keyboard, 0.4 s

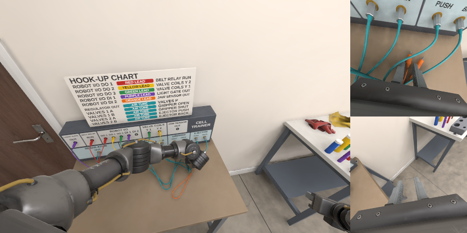R 506 551 199, 29 73 62, 91 0 -42, 30. L 104 745 489, -3 83 56, 100 0 5, 21. Base. Head 16 40. Camera 1626, 0 64 77, 100 0 0

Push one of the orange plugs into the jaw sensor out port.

L> a1 f11 w12
